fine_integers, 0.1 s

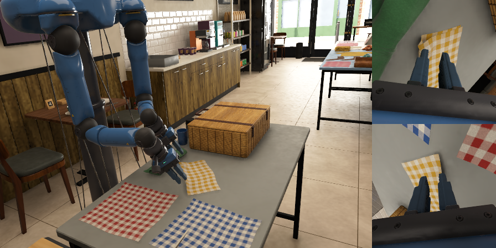R 518 -153 868, 42 33 -85, -74 -42 -53, 19. L 393 33 869, 45 27 -85, 74 43 53, 21. Base. Camera 1058 -974 1451, -49 80 -34, 87 49 -7
51776,-15294,86788,-22673,12899,-2902,1900,39330,3337,86871,13901,24186,6969,2138,0,0,0

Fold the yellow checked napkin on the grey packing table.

50915,-14858,88232,-22675,14537,-2102,2200,40407,3826,88185,15485,23923,5645,2269,-10,9,1
